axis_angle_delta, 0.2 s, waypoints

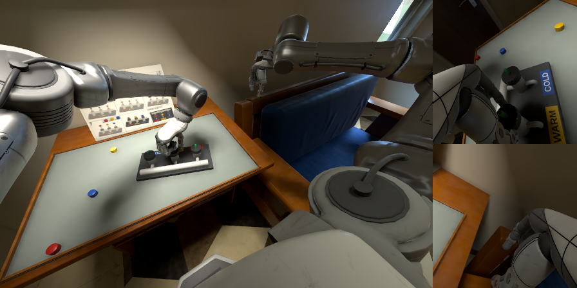R 569 -482 228, 0 0 -100, 97 -26 0, 29, tips 14 20 134, 17 82 135, 7 47 80, -11 43 71. L 548 -81 85, 0 0 -100, 13 -99 -1, 23, tips 14 -22 134, 16 -76 136, 7 -47 80, -11 -44 71. Base. Camera 127 -43 503, 62 -35 -70, -49 -87 0

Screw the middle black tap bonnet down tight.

right position: 0.0 0.0 0.0; rotation: 0.06 0.37 -0.93 0.7; gripper: 2.9; thumb: 0.0 -0.1 0.0; index: 0.0 0.0 0.0; middle: 0.0 0.0 0.0; ring: 0.0 0.0 -0.1
left rotation: -0.01 0.01 -1.00 45.3; gripper: 0.7; thumb: 0.1 -2.0 -0.4; index: 0.2 1.5 -0.4; middle: 0.0 0.0 -0.5; ring: 0.0 0.0 -0.5
base: 0.0 0.0 0.0
